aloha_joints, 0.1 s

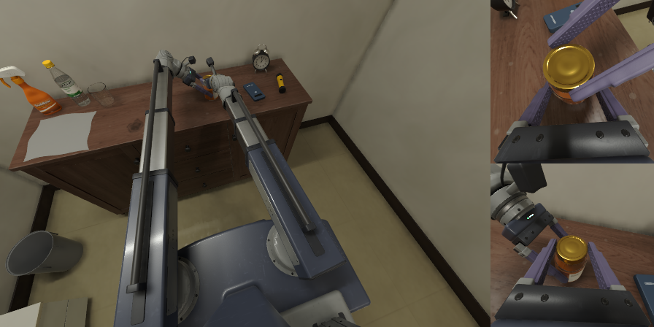R joints -4 96 96 10 -25 168, 854 -95 108, 90 14 -42, 16 -99 0, 61. L joints -7 214 227 46 -93 87, 857 -93 42, -13 -70 -70, -98 18 -1, 71. Torso joints 520. Camera 26 -21 655, 49 -16 -86, -30 -95 0
[-0.114, 0.214, 0.227, 0.796, -1.615, 1.516, 0.89, -0.071, 0.096, 0.096, 0.180, -0.442, 2.939, 0.76, 0.520]

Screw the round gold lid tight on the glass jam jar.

[-0.115, 0.215, 0.227, 0.789, -1.615, 1.519, 0.77, -0.071, 0.096, 0.095, 0.181, -0.443, 2.941, 0.93, 0.520]
